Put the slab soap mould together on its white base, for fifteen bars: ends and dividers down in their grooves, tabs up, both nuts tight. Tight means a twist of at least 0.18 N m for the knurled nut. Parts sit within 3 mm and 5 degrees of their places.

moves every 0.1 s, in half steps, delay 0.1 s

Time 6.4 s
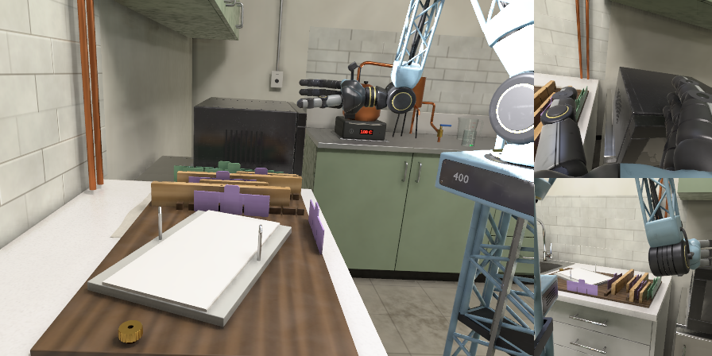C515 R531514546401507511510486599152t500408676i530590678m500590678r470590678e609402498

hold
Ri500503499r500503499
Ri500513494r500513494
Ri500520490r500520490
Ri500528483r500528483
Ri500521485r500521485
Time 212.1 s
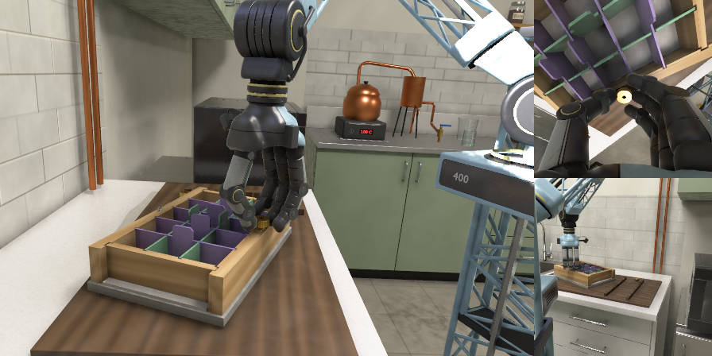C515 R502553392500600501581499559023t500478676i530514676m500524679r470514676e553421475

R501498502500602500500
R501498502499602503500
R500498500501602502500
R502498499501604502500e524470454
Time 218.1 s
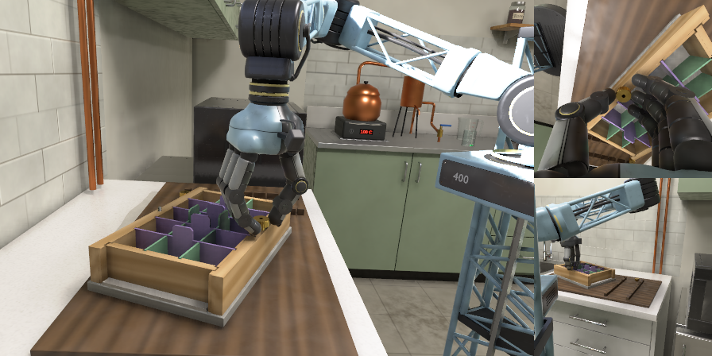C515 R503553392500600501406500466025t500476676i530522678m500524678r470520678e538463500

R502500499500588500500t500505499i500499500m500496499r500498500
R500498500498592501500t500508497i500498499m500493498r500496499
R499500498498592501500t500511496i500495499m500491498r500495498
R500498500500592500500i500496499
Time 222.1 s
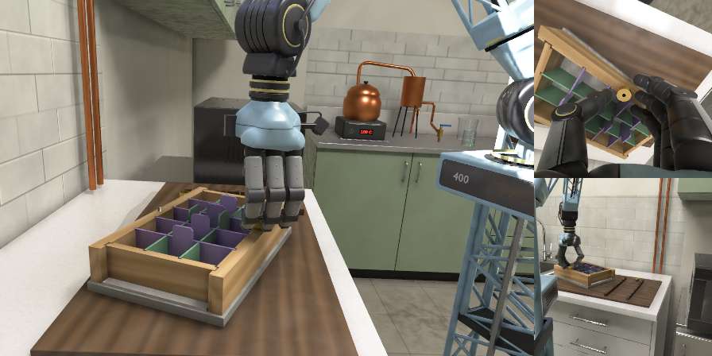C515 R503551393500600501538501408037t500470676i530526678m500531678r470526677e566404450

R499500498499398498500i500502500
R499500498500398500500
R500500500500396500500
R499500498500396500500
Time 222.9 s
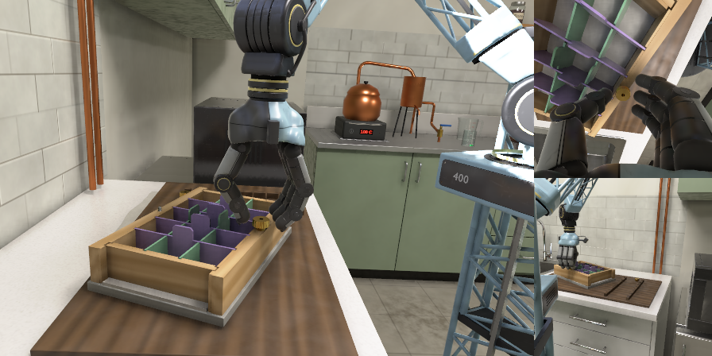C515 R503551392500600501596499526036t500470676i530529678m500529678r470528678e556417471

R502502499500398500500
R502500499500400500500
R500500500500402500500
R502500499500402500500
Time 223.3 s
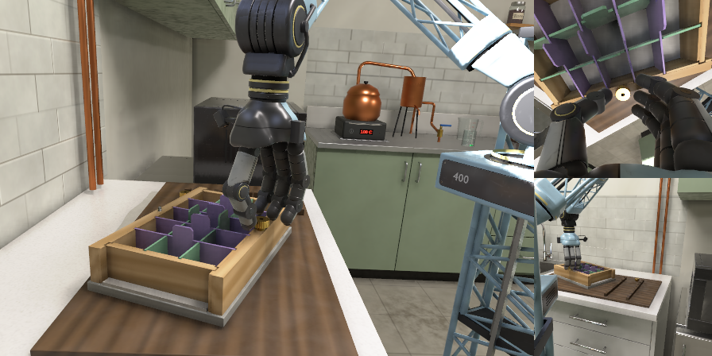C515 R503551392500600501556499583036t500470676i530529678m500529678r470528678e552426480

R502502499502402499500e475554542
R501500502502404499500
R500500500499406498500
R502500499499406498500
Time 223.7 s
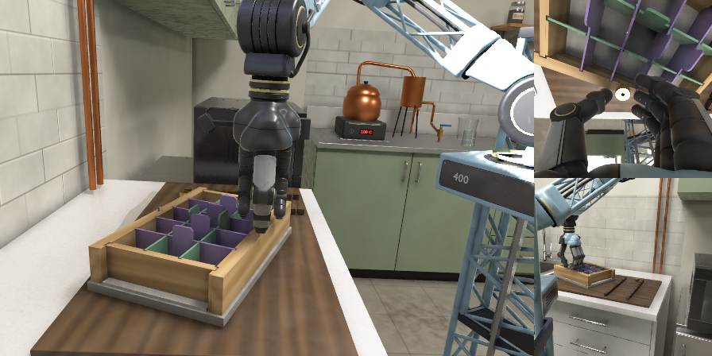C515 R503551392500600501491499600036t500470676i530529678m500529678r470528678e547436488

R502502499500404500500
R500502500500406500500
R503500501502408499500
R501500502502408499500
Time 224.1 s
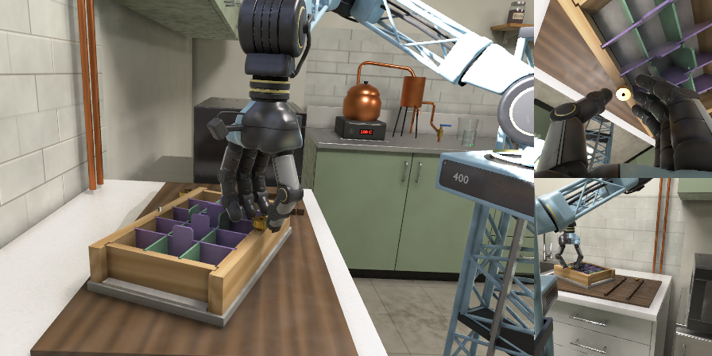C515 R503551392500600500432500573036t500470676i530529678m500529678r470528678e543445494

R502500499500408500500
R500500500499410498500e485550520
R501500502501410497500
R498502501502408499500
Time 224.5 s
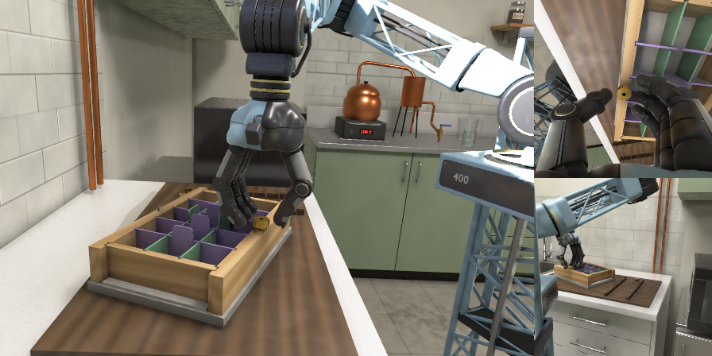C515 R503551392500600500402500518036t500470676i530529678m500529678r470528678e541454498

R500500500500408500500
R501500502500432500500
R500500500500466500500
hold
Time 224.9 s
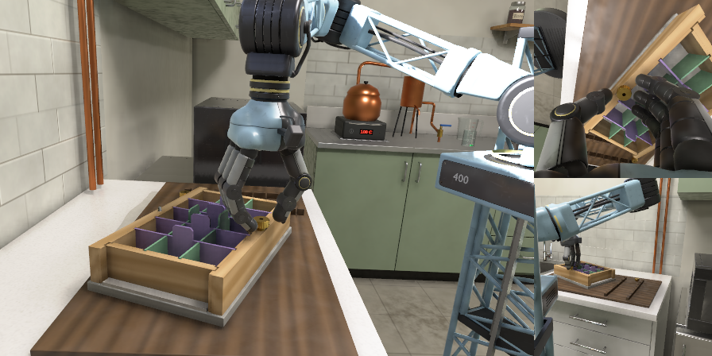C515 R503551392500600501407500464036t500470676i530529678m500529678r470528678e538462500

hold
R501500502
hold
Rm500499500
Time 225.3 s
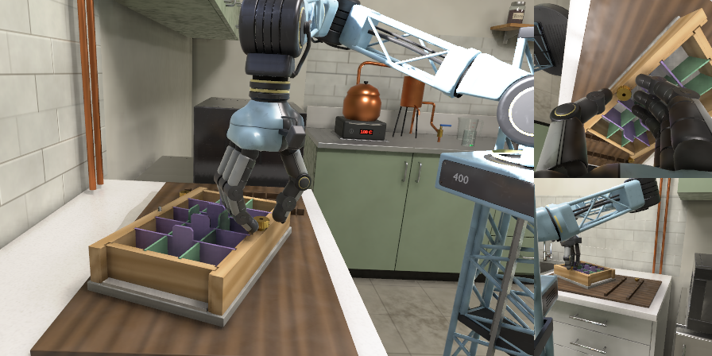C515 R503551392500600501407500463036t500470676i530529678m500529678r470528678e538462500

R500502500t500503500i500497500m500496499r500497500
R500506500500502500500t500507500i500493500m500495500r500494500
R500508500t500504500i500490500m500495500
R500506500t500504500i500496500m500496500
R500504500500522500500t500504500i500496500m500501500r500496500e499498498
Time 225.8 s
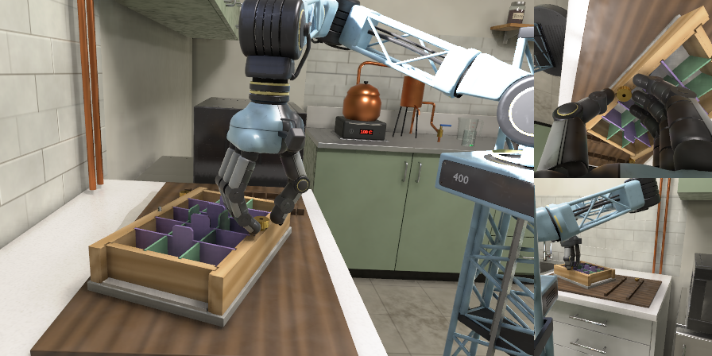C515 R503552392500600501407500464028t500474676i530523678m500525678r470523678e538463500

R500502500500556500500t500504500r500496500
R500500500500582500500t500501500i500499500m500498500r500501500
R501498497501590502500t500504499i500499500m500495499r500500499
R499498498501592502500t500508497i500497499m500493498r500498499
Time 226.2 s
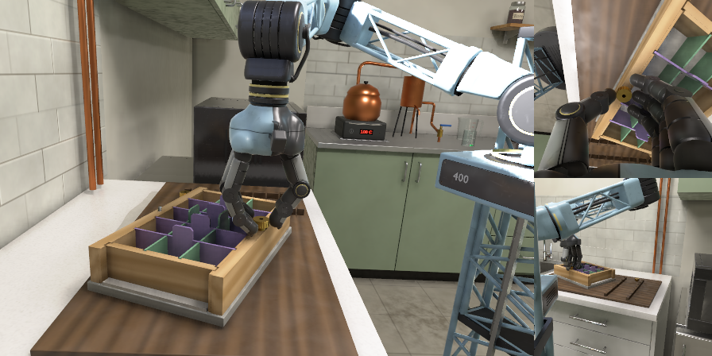C515 R503553392500600501400501496026t500476676i530519678m500526678r470520678e539459499

R499498498498592501500t500510496i500496498m500493498r500496499e513464486
R499498498498592501500t500511496i500495498m500492498r500495499
R499498498498590501500
R499498498501592502500i500498500
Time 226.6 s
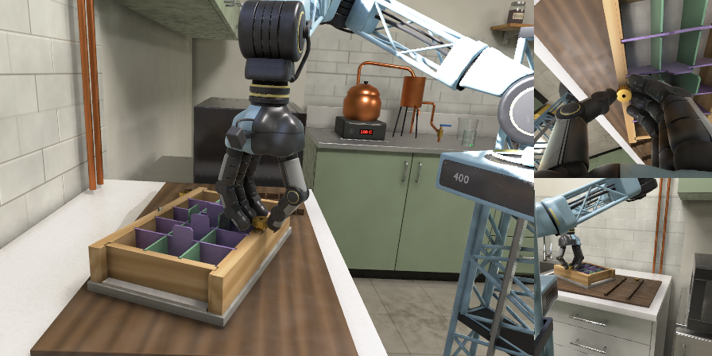C515 R503553392500600501417500556023t500478675i530516676m500524678r470517677e541451496

R497498499501594502500
R497498499498594501500i500499500m500491498
R497498502498594501500e518460480
R497498502498594501500r500499500
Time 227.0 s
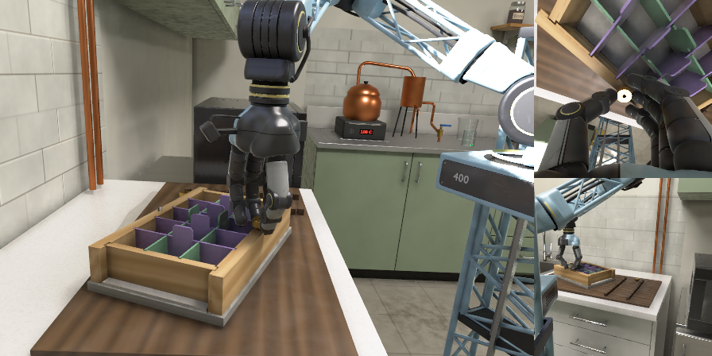C515 R503553392500600501468499595023t500479675i530514676m500525678r470515676e544441490

R497498502500596500500
R498498504500598500500
R498498504501598502500
R498498504501598502500
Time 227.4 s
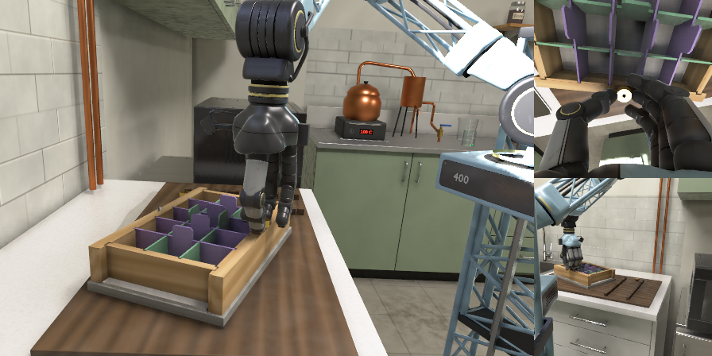C515 R503553392500600501534499594023t500478675i530513676m500524679r470515676e548433485

R499498503501598502500
R499498506498600501500m500491497
R501498504498602501500e524458461
R501498504500604500500
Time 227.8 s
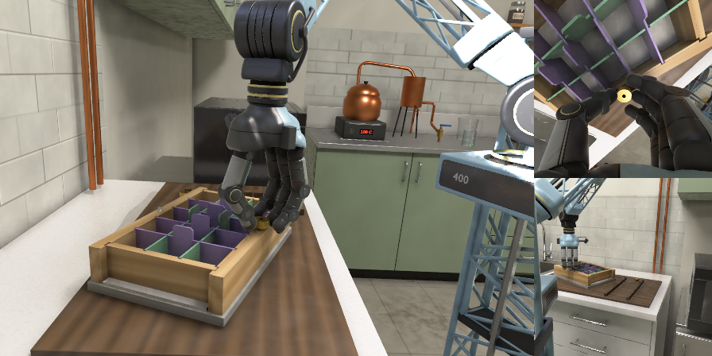C515 R503553392500600501586499551023t500478675i530513676m500524679r470515676e553423476

R501498504500604500500
R502498503501604502500
R503498505501602502500i500499500m500490497
R502498503500602500500
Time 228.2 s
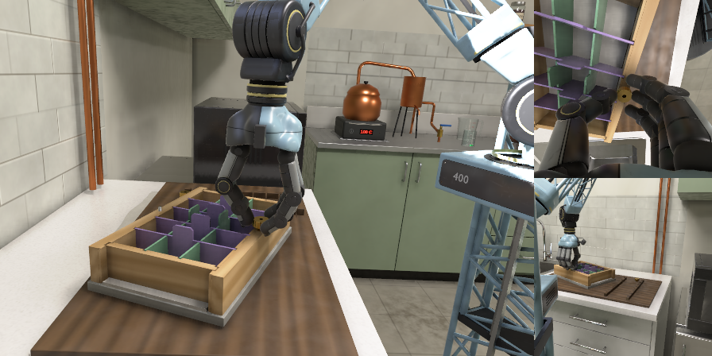C515 R502553392500600501598500481023t500478675i530513676m500524679r470515676e557415467

R502498503500604500500
R502498503500608500500
R504498502501608502500t500510497e523474450
R504496502501608502500
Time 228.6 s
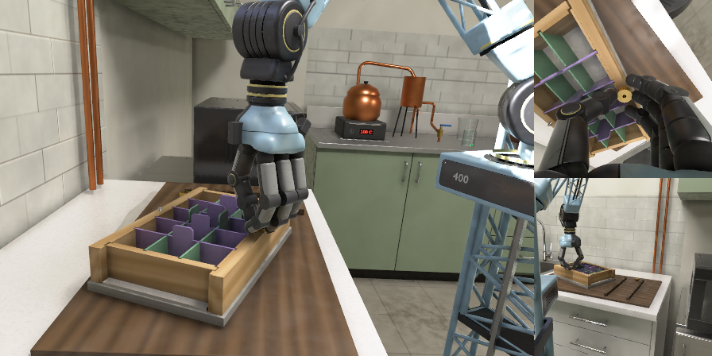C515 R502553392500600500560500420023t500479675i530513676m500524679r470515676e562408456

R504498502500608500500
R504498499500608500500
R504498499500606500500t500504498m500494498
R503498498501604502500t500500499m500499500
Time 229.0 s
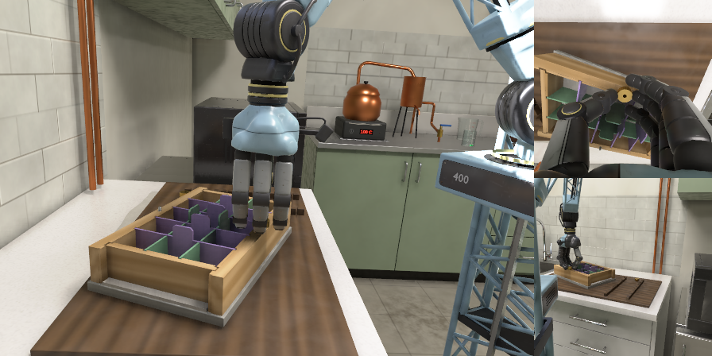C515 R503553393500600500489500401023t500479675i530513676m500525679r470515676e566404447

R503496498500578500500t500499500i500501500m500501500r500501500
R502494499502506499500
R498494501502436499500t500499500i500502500m500501500r500502500
R498496501500400500500i500502500m500501500r500502500e484514547
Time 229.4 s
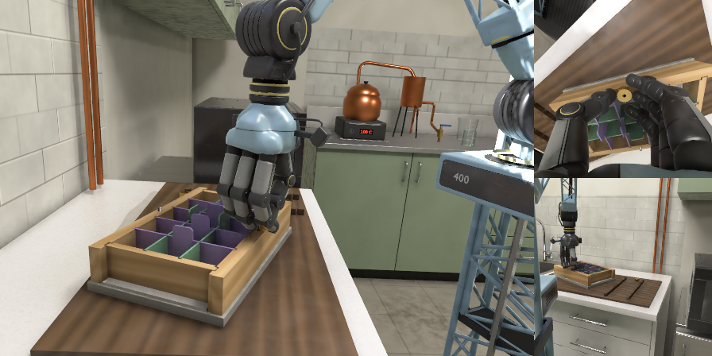C515 R503552392500600501445501416026t500477676i530513676m500526679r470515676e569401440

R500496500499392498500t500495500i500506501m500505500r500506501
R498496501499392498500t500493500i500512501m500506499r500510501
R498498501502394499500i500512501m500504499r500510501
R499500498500394500500i500509501m500500499r500507501
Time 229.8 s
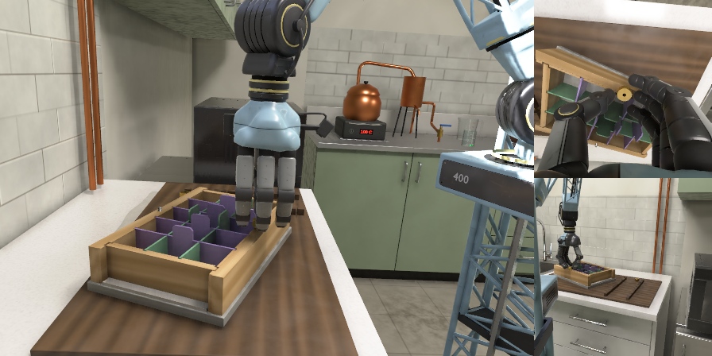C515 R503551393500600501514501401033t500473676i530519677m500530679r470521677e566404450

R500500500499394498500t500498500m500498500r500504501
R498500501499394498500m500497500
R499502498500396500500m500498500
R501500497500396500500e472536554
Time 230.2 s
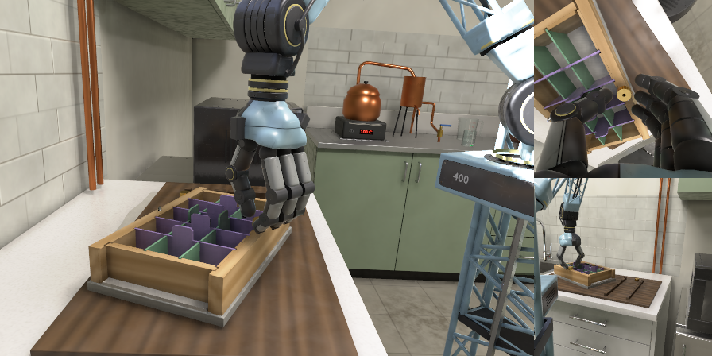C515 R503551393500600501578500437037t500470676i530528678m500530678r470528678e562409460

R501500497502396499500
R498500501499396498500
R499502498499398498500
R502500499500400500500
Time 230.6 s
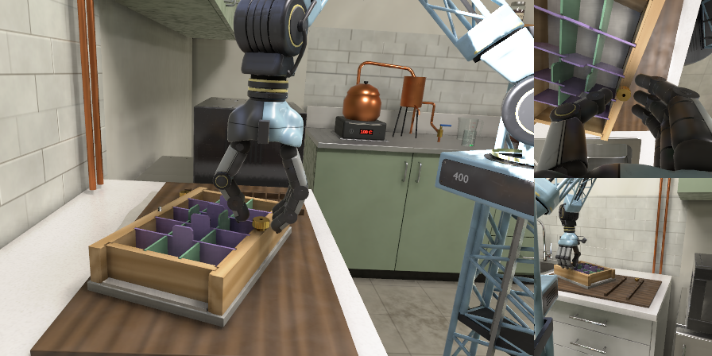C515 R503551392500600501600500505036t500470676i530528678m500529678r470528678e556416470

R502500499500406500500
R502500499500438500500
hold
hold
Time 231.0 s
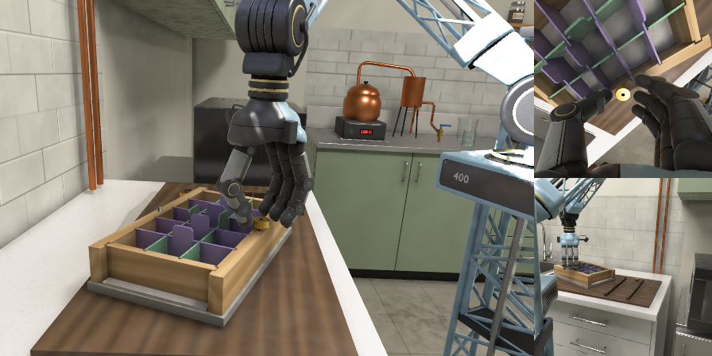C515 R503551392500600501579500562036t500470676i530528678m500529678r470528678e552424478

R500500500
hold
hold
R500506500t500501500i500499500m500498500r500498500
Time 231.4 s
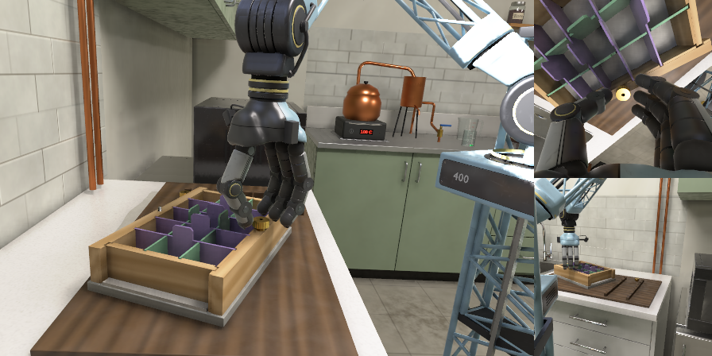C515 R503551392500600501578500563036t500470676i530528678m500529678r470528678e552424478

R499510498t500505500i500496500m500495500r500495500
R499510498499500498500t500508500i500492500m500492500
R499504498499508498500t500505500i500496500m500495500r500495500
R500502500500540500500t500505500i500496500m500501500r500495500
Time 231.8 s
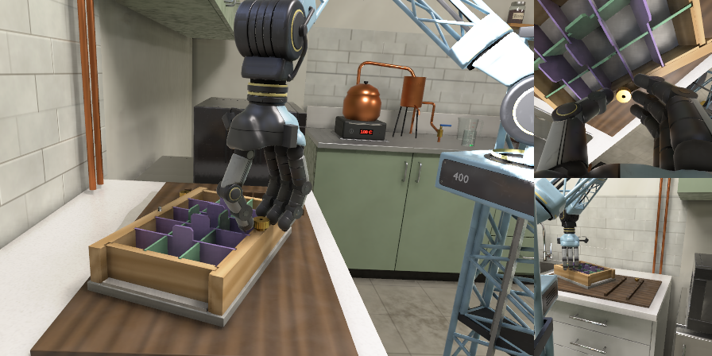C515 R502553392500600501578499562028t500473676i530524678m500525678r470524678e551425478

R500500500500574500500t500500501i500500501m500499500r500499500
R502500499500596500500t500503499i500499500m500497499e522462458
R501498502500604500500t500506498i500498499m500494499r500499499
R499500503501604502500t500509496i500496498m500494498r500497498
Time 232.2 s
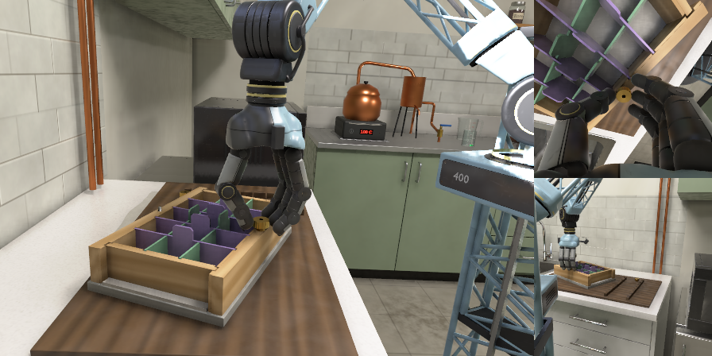C515 R503553392501600500597499524026t500476676i530522678m500525678r470521678e554420473

R500498500501604502500r500497499
R502498499500604500500t500508497i500497499m500493498r500497499
R501498502500606500500i500498500m500492498r500498500
R504498502500604500500
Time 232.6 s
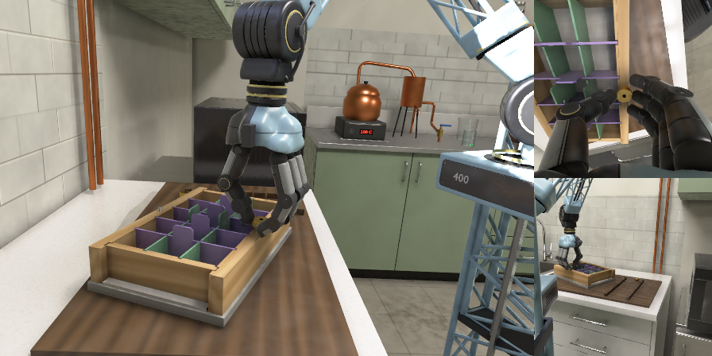C515 R502553392500600500588500453023t500478675i530518676m500524678r470519677e559412462

R503498501500604500500t500507498e521474454
R503500501502604499500
R506500501502606499500
R502500499501604502500m500491498r500499500
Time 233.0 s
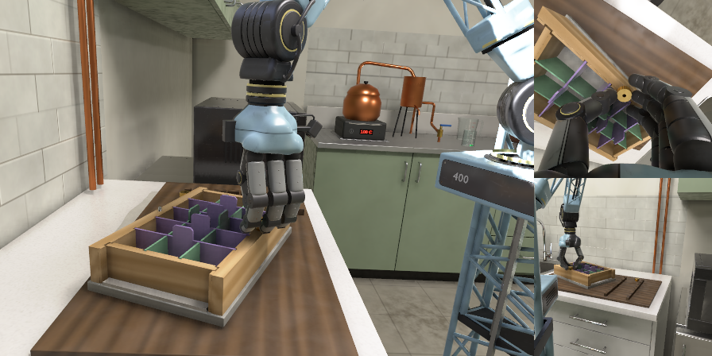C515 R502553392501600500534500406023t500479675i530517677m500524678r470517677e563406453

R502500499501604502500
R504500499500604500500
R503498498500584500500t500508498i500499500
R502498499500544500500
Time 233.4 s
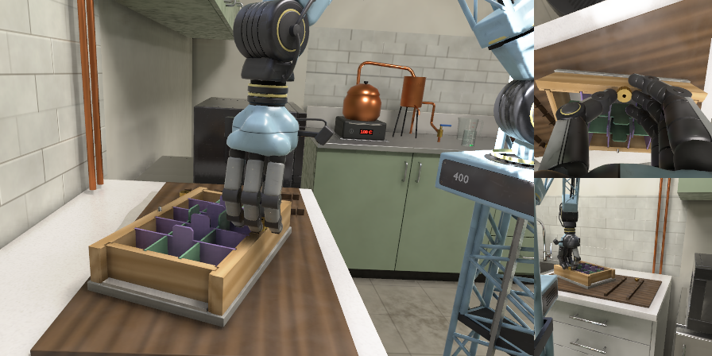C515 R503553392500600500463500407023t500478675i530517677m500524679r470517677e567402443

R502500499
hold
R501500497i500499500m500490497r500499500
Rt500506498m500492498
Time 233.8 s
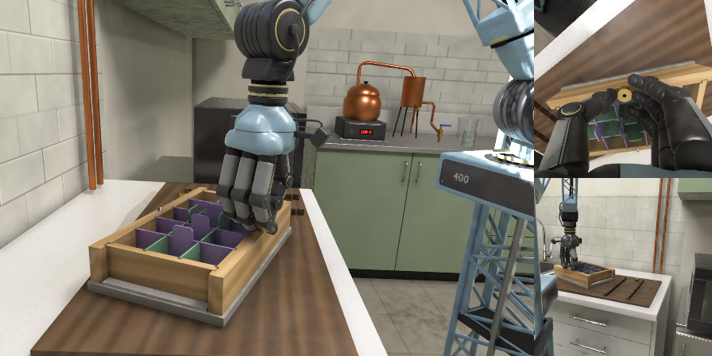C515 R503553393500600500445500416023t500478676i530516676m500524679r470517677e569402440

Rt500502499m500497499r500499500
Rt500499500i500501500m500501500r500501500
R501500497500500500500i500502500r500502500
Rm500501500
Rt500499500i500502500m500501500r500502500
Rt500497500i500504500m500503500r500504500
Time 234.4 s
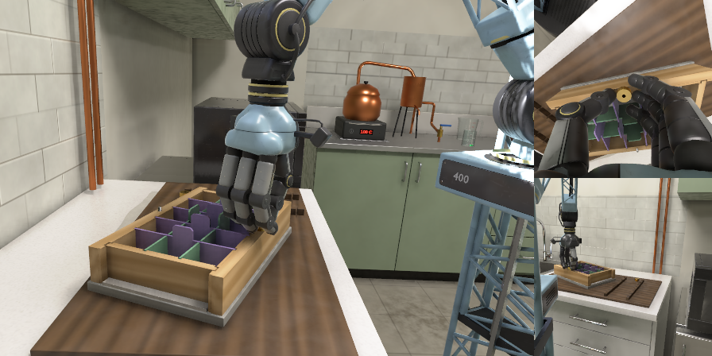C515 R503553392500600500445500416027t500476676i530517676m500526679r470518677e569402440

Rt500493500i500509501m500506500r500508501
Rt500492499i500509501m500504499r500509501
Rt500495500i500507501m500501499
Rt500498500i500504501m500499499r500504501
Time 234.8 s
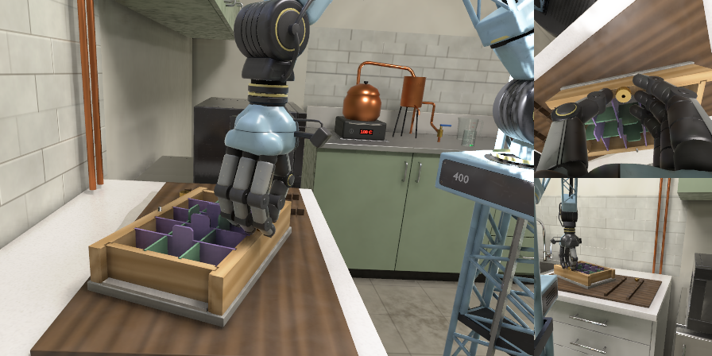C515 R503553392500600500445500416037t500470676i530525677m500530679r470525677e569402440

hold
R500498500m500499500
R499480503i500501500r500501500e510496510
R497460507500496500500
R485450527500486500500
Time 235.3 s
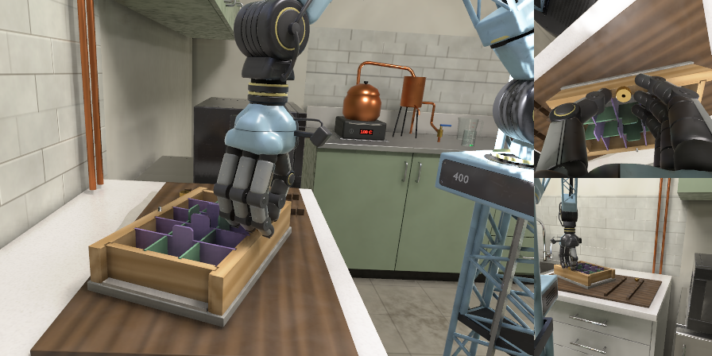C515 R503552392500600500445500416037t500469676i530528678m500529678r470528678e569401441

R469456551500474500500
R454474578500462500500
R446490594500454500500
R443500600500452500500
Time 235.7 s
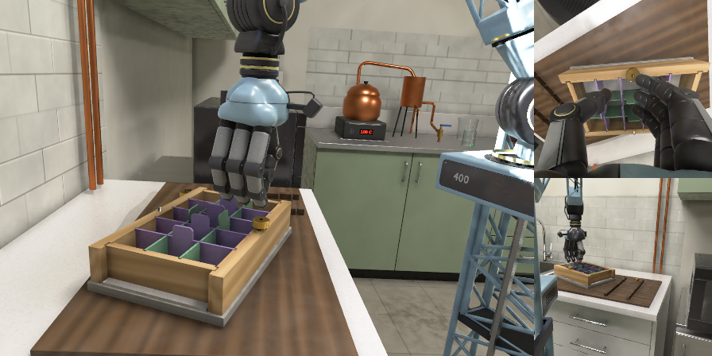C515 R496543404500600500464500407037t500469676i530528678m500529678r470529678e572400451

R442502599500450500500
R442502599500450500500
R442500599500450500500
R445500599500450500500e481534574
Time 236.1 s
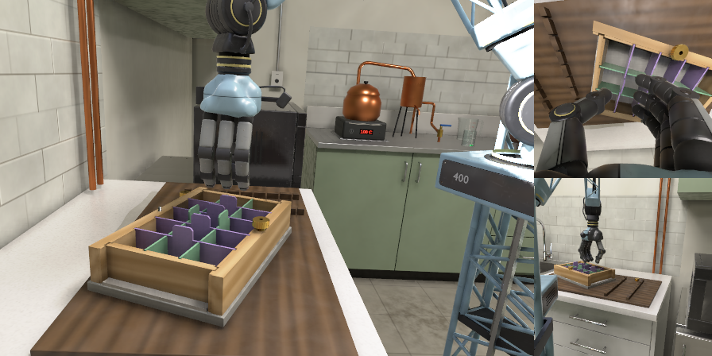C515 R486543421500600500494500400037t500469676i530528678m500529678r470529678e569404461

R444500598500450500500e481538574
R444502598501452502500e483540570
R442502599501452502500e482542566
R444500598501450502500
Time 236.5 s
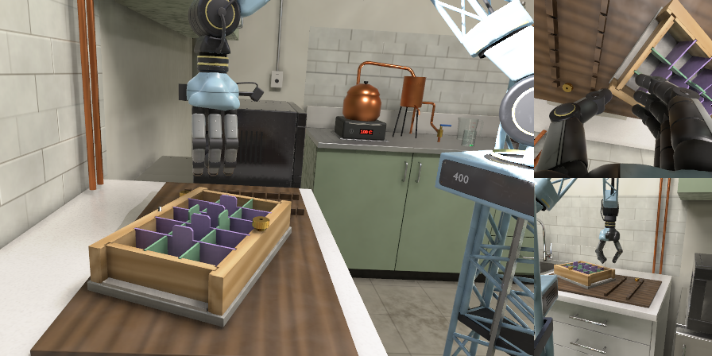C515 R475543441501600499528499404037t500469676i530528678m500529678r470529678e565412476

R444500598500450500500
R446510594500452500500
R448520590500456500500
R454538578501462502500
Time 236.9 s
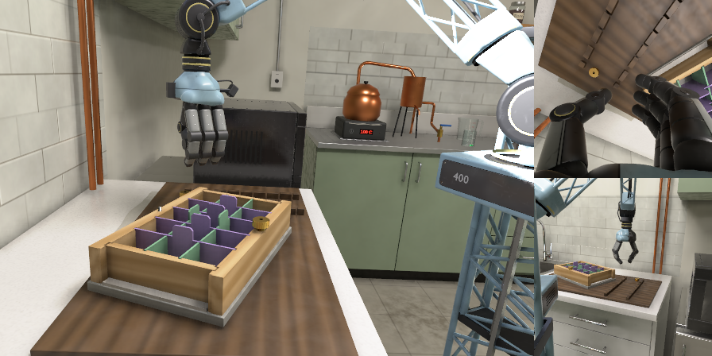C515 R463543461501600499559499420037t500469676i530528678m500529678r470529678e562422489

R464554564501468502500
R475568544501476502500
R483572529501486502500
R492566513501494502500
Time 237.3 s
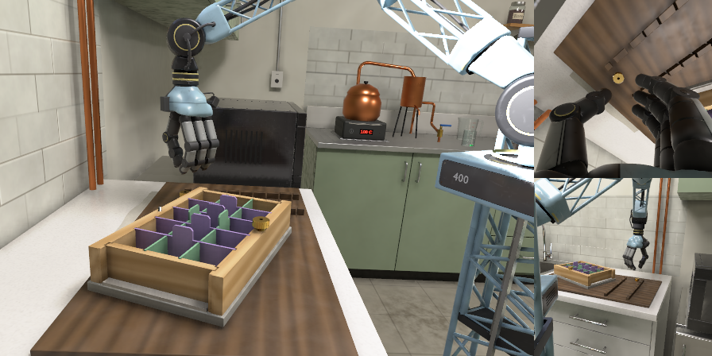C515 R455553474501600499577498436037t500469676i530528678m500529678r470529678e556433498

R497552502501498502500
R500530500501498502500
hold
hold
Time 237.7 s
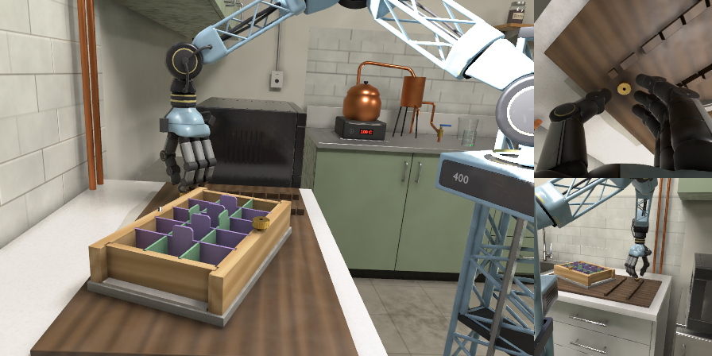C515 R454564476501600499579499438037t500469676i530528678m500529678r470529678e552439500

hold
hold
R503514501
R504528499
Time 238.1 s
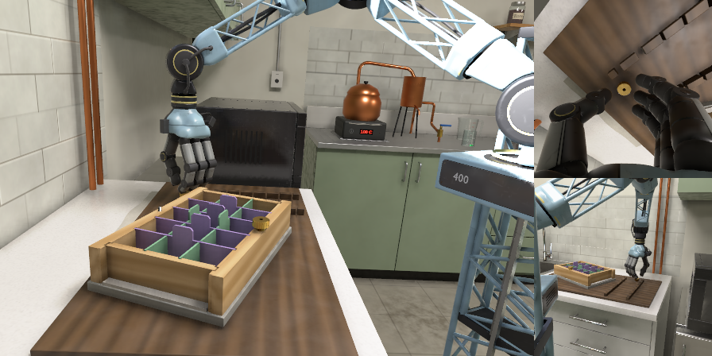C515 R454564476500600500579499438037t500469676i530528678m500529678r470529678e552439500

R503534498
R499526498501500502500
R500514500
hold
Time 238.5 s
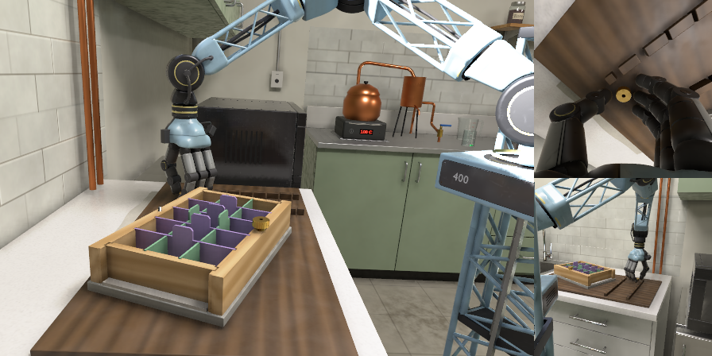C515 R454570476500600500579500438037t500469676i530528678m500529678r470529678e551441500

hold
Rt500501500i500498500m500498500r500498500
Rt500505500i500495500m500495500r500495500
Rt500508500m500495500
Rt500505500i500495500m500495500r500495500
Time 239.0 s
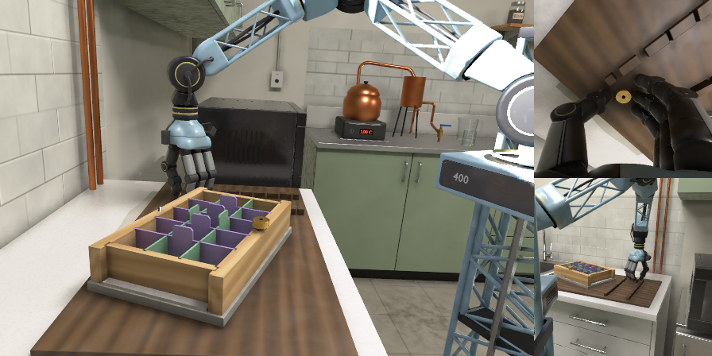C515 R455571476500600500579500438031t500471676i530526678m500526678r470526678e551442500

Rt500505500i500495500m500495500r500495500
Rt500505500i500495500m500499500r500495500
Rt500502500i500500499m500499500r500500499
Rt500506498i500499499m500496498r500499499
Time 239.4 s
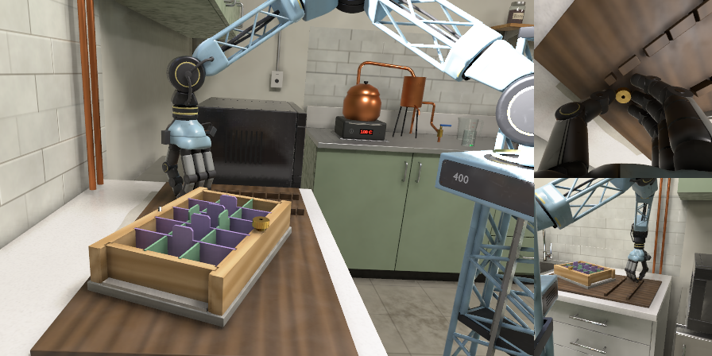C515 R455571476500600500579500438024t500476676i530520678m500524679r470520678e551441500

Rt500509496i500498498m500493497r500498498
Rt500510496i500497499r500497499
R499498498i500496500m500491498r500496500
R499490498i500497500r500497500
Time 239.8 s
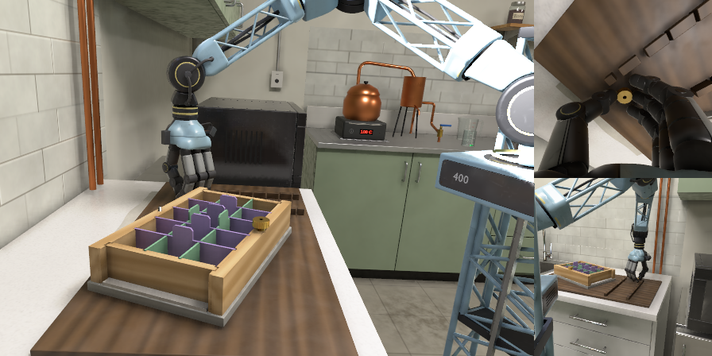C515 R455571476500600500579500438022t500479675i530518676m500525678r470518676e551442500

R500480500t500507498m500489497
R501468502m500488497
R500466500t500507498i500499500r500499500
R499476498m500487497
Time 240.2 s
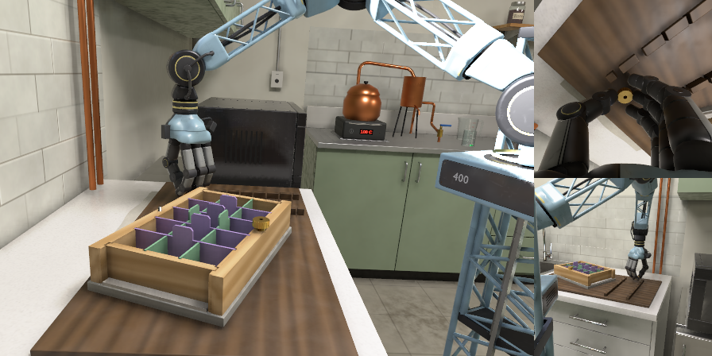C515 R455566476500600500579500438022t500480675i530516676m500525679r470516676e552440500

hold
hold
R501500502
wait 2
R501476497500498500500
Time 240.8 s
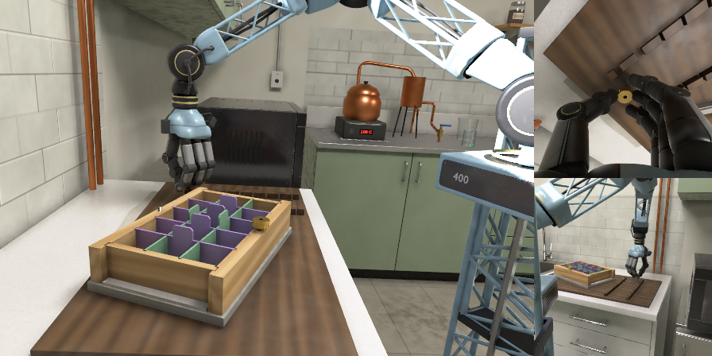C515 R455564476500600500579500438022t500480675i530515676m500525679r470515676e553438500

R501452494500494500500
R501428484500480500500t500508498i500499500m500487496r500499500
R502424472500464500500
R502440457502446499500
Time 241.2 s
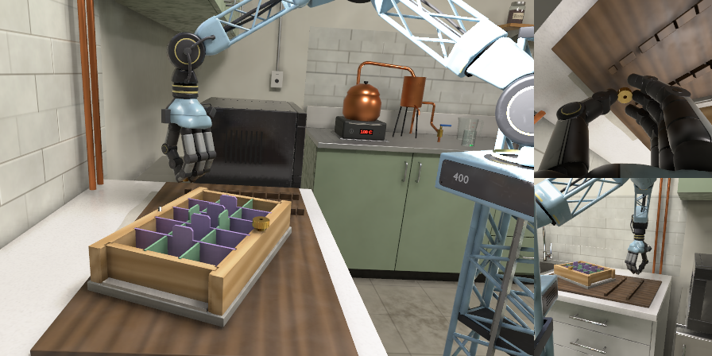C515 R455556475500600500582500443022t500480675i530515676m500525679r470515676e555435499

R502466447502432499500
R502488440499424498500t500507498m500488496
R503498442499424498500t500506498m500489496
R505498441500424500500t500505498i500501500r500501500
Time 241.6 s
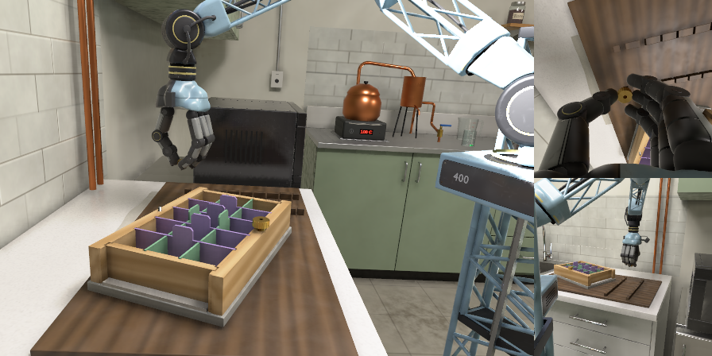C515 R455548465500600501599500484022t500480675i530515676m500525679r470515676e556434498

R504500439500424500500t500504499m500490497
R504500439500424500500
R503500442498426501500t500505498m500488496
R505500441498426501500t500506498
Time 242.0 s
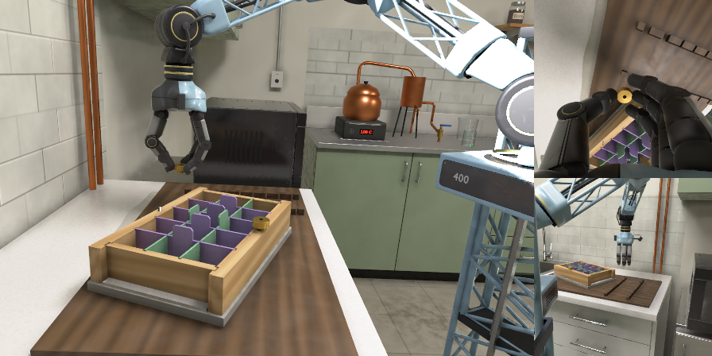C515 R456548453500600501593500536023t500479676i530515676m500524679r470515676e553437499

R504498443500426500500
R503500442500424500500t500507498m500489497
R503500442500424500500
R505500441500424500500
